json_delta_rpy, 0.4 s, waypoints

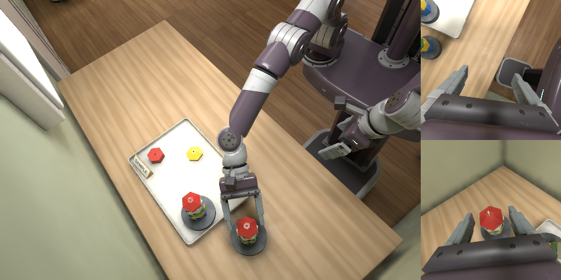R 642 31 142, 46 66 -60, 81 -58 -1, 74. L 335 60 215, 13 -42 -90, -99 -16 -6, 94. Base. Camera 760 191 923, -24 -45 -86, -73 66 -14

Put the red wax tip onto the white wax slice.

{"right": {"position": {"x": -35.1, "y": -47.7, "z": 45.5}, "rotation": {"roll": 0.0, "pitch": -0.1, "yaw": -0.1}, "grip": 1.00}, "left": {"position": {"x": -0.2, "y": 0.0, "z": 0.1}, "rotation": {"roll": 0.0, "pitch": -0.1, "yaw": 0.0}}}
